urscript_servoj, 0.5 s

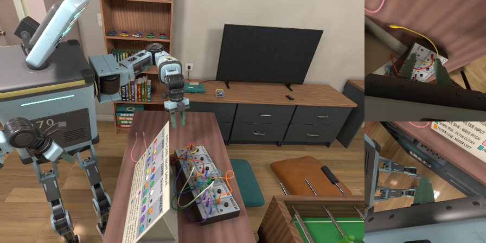R joints 99 31 -78 131 -86 69 -9, 288 9 185, -16 50 -85, 95 30 0, 0. L joints 90 119 -74 134 -88 70 18, 265 500 170, 25 0 -97, -1 100 -1, 40. Torso joints 470. Base. Camera 1005 -9 781, -68 48 -55, 54 84 7
servoj([1.7288, 0.5422, -1.3679, 2.2804, -1.5081, 1.2051, -0.1647]) # right
rq_move(255) # right
servoj([1.5676, 2.0826, -1.2892, 2.3469, -1.5284, 1.2245, 0.3067]) # left
rq_move(162) # left
set_torso([0.470])
set_base([0.000, 0.000, 0.0000])

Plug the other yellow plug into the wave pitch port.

servoj([1.7295, 0.5415, -1.3677, 2.2808, -1.5086, 1.2056, -0.1634]) # right
rq_move(254) # right
servoj([1.6914, 2.2090, -1.4586, 2.3687, -1.3546, 1.0789, -0.4387]) # left
set_base([0.000, 0.000, -0.0003])
